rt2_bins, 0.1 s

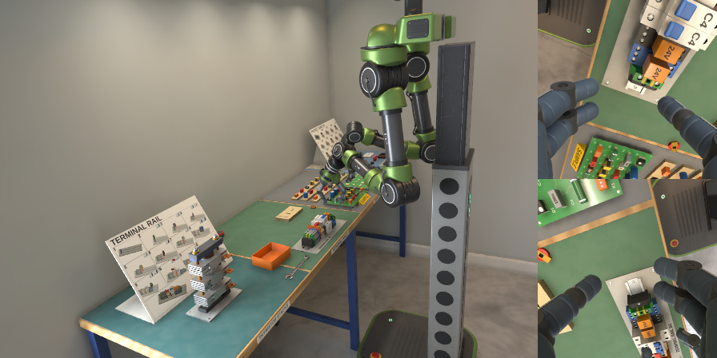R 359 -117 183, 0 0 -100, -97 26 0, 45, tips 0 -31 146, 12 31 147, -12 30 147. L 352 41 136, 0 -18 -98, 96 26 -5, 51, tips 0 35 146, 12 -33 147, -12 -32 146. Base. Camera -264 1555 779, 50 -81 -31, -86 -49 -10

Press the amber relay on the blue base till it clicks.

0 128 128 128 128 128 128 164 128 128 128 128 128 128 128 128 128 127 128 143 128 128 128 153 128 128 128 128 128 128 128 128 128 128 128 128
